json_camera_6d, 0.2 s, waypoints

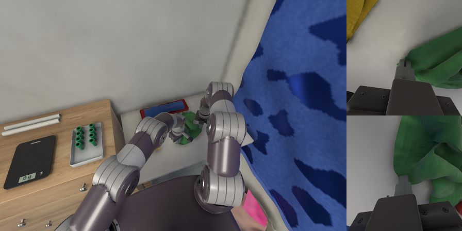R 188 70 983, 0 62 78, -93 -30 23, 0. L 27 161 913, 1 61 80, 79 -49 36, 2. Base. Head -20 52. Camera 833, 0 -61 -79
{"right": {"position": [0.188, 0.070, 0.983], "rotation": [-0.375, 0.727, -0.575, -0.927, -0.295, 0.231], "gripper": 0.000}, "left": {"position": [0.027, 0.161, 0.913], "rotation": [-0.608, -0.628, 0.486, 0.794, -0.489, 0.361], "gripper": 0.002}, "base": [0.000, 0.000, 0.000], "head": [-0.350, 0.908]}

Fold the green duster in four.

{"right": {"position": [0.187, 0.067, 0.979], "rotation": [-0.375, 0.726, -0.576, -0.927, -0.295, 0.231], "gripper": 0.017}, "left": {"position": [0.027, 0.164, 0.915], "rotation": [-0.607, -0.628, 0.487, 0.794, -0.486, 0.365], "gripper": 0.000}, "base": [0.000, 0.000, 0.000], "head": [-0.349, 0.908]}
